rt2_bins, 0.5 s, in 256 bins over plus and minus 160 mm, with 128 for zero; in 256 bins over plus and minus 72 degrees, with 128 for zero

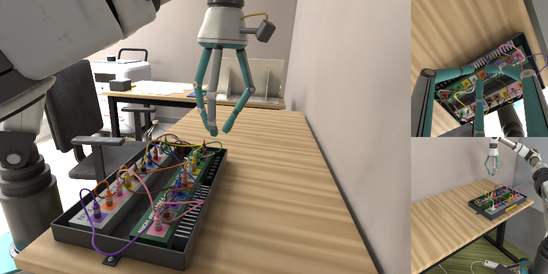R 413 -508 197, -2 2 -100, -97 22 3, 22, tips 0 -18 200, 15 9 200, -15 9 200. Base. Camera 187 -887 346, 44 82 -36, 89 -46 2

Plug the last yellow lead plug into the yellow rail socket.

0 132 125 127 127 127 130 223 128 128 128 128 128 128 128 128 128 128 128 128
